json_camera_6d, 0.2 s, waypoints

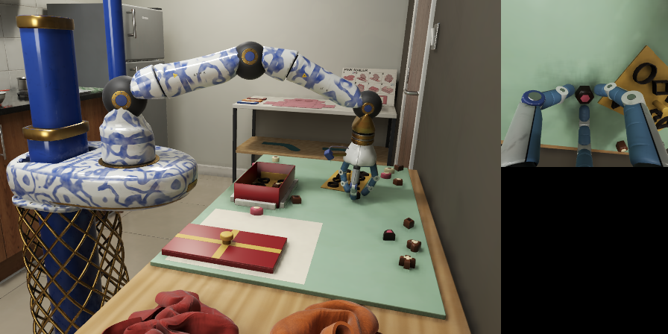R 299 69 1157, -2 92 40, 39 -36 85, 36, tips 0 -26 146, 22 13 147, -22 13 146. Base. Camera 424, 2 -96 -29
{"arm": {"position": [0.299, 0.069, 1.157], "rotation": [-0.920, -0.172, 0.352, 0.392, -0.364, 0.845], "gripper": 0.036, "thumb": [0.000, -0.026, 0.146], "index": [0.022, 0.013, 0.147], "middle": [-0.022, 0.013, 0.146]}, "base": [0.000, 0.000, 0.000]}

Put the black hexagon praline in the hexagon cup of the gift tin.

{"arm": {"position": [0.299, 0.069, 1.157], "rotation": [-0.920, -0.172, 0.352, 0.392, -0.363, 0.845], "gripper": 0.026, "thumb": [0.000, -0.021, 0.146], "index": [0.017, 0.011, 0.147], "middle": [-0.018, 0.011, 0.146]}, "base": [0.000, 0.000, 0.000]}
